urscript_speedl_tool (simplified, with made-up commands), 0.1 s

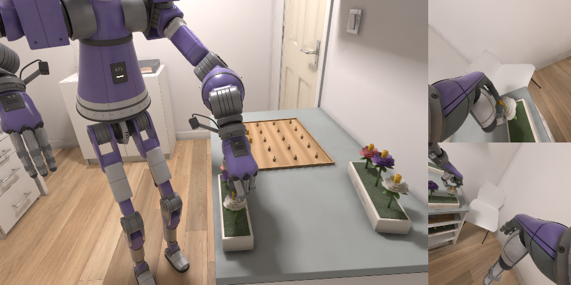R -377 269 486, 0 100 0, 61 0 -79, 96, tips 15 -12 123, 21 106 124, 4 106 125, -13 107 122. L 27 409 492, 0 100 0, -27 0 96, 2, tips 18 -34 106, 18 -58 108, 6 -45 63, -11 -42 56. Base. Camera 542, -3 47 88, 100 6 0

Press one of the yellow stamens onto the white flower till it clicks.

right: speedl(in_tool([0.000, 0.000, 0.000, 0.00, 0.00, 0.00]), a=5)
right: rq_move(0)
right: set_thumb([0.000, 0.000, 0.000])
right: set_index([0.000, 0.000, 0.000])
right: set_middle([0.000, 0.000, 0.000])
right: set_ring([0.000, 0.000, 0.000])
left: speedl(in_tool([0.001, -0.001, -0.012, 0.00, 0.00, 0.00]), a=5)
left: rq_move(255)
left: set_thumb([0.000, 0.000, 0.000])
left: set_index([0.000, 0.000, 0.000])
left: set_middle([0.000, 0.000, 0.000])
left: set_ring([0.000, 0.000, 0.000])
set_base([0.000, 0.000, 0.00])
